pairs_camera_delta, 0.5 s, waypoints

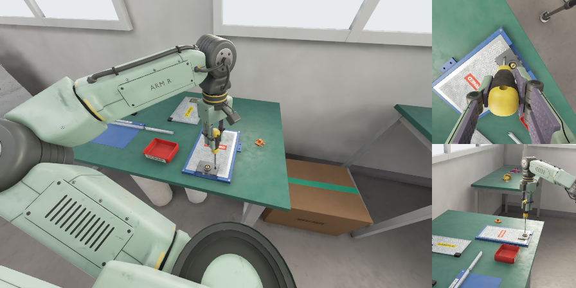R -3 -16 481, 0 69 73, -77 46 -44, 31. Base. Head 13 47. Camera 530, 0 -68 -73

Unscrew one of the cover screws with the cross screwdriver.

position x=-5 y=+4 z=-1 rotation rx=+0.1 ry=-39.7 rz=-42.7 grip=-9 | base forward=+0 left=+0 turn_left=+0.0
